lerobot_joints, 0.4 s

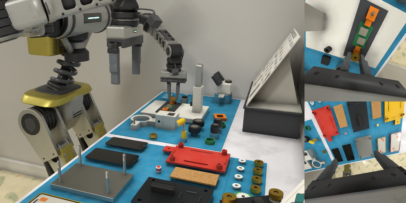R joints 94 68 -77 114 -81 105 -132, 380 -300 1037, 0 0 -100, 0 -100 0, 110. L joints 57 77 -85 122 69 -71 -35, 317 321 801, 0 0 -100, -99 -13 0, 25. Torso joints 402. Base. Camera 723 -1021 1211, -34 89 -30, 93 36 1
{"right_j1.pos": 94.1, "right_j2.pos": 68.2, "right_j3.pos": -76.9, "right_j4.pos": 114.4, "right_j5.pos": -81.4, "right_j6.pos": 104.7, "right_j7.pos": -132.5, "right_grip.pos": 100, "left_j1.pos": 57.0, "left_j2.pos": 77.3, "left_j3.pos": -85.4, "left_j4.pos": 121.8, "left_j5.pos": 68.6, "left_j6.pos": -70.7, "left_j7.pos": -34.6, "left_grip.pos": 23, "t1.pos": 402.4, "forward.pos": 0.0, "left.pos": 0.0, "turn_left.pos": 0.0}

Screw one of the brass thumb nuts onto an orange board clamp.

{"right_j1.pos": 94.0, "right_j2.pos": 68.2, "right_j3.pos": -76.9, "right_j4.pos": 114.4, "right_j5.pos": -81.5, "right_j6.pos": 104.7, "right_j7.pos": -132.5, "right_grip.pos": 100, "left_j1.pos": 60.0, "left_j2.pos": 77.1, "left_j3.pos": -89.0, "left_j4.pos": 121.4, "left_j5.pos": 68.7, "left_j6.pos": -69.8, "left_j7.pos": -87.8, "left_grip.pos": 18, "t1.pos": 402.5, "forward.pos": -0.1, "left.pos": 0.1, "turn_left.pos": 0.0}
